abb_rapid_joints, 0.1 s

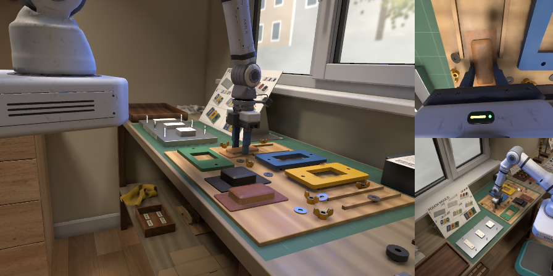R joints 7 56 107 0 17 3, 551 -61 26, 0 0 -100, -18 -98 0, 40. Torso joints 610. Base. Camera -95 -633 270, 64 73 -24, 76 -65 5
MoveAbsJ [7.1,55.8,107.5,0.2,16.6,3.3], vmax, fine, tool0;
g_MoveTo 40.4;
Set_torso [609.6];
Set_base [0.0,0.0,0.0];

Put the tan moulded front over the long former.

MoveAbsJ [7.1,55.8,107.5,0.2,16.7,3.3], vmax, fine, tool0;
g_MoveTo 0.4;
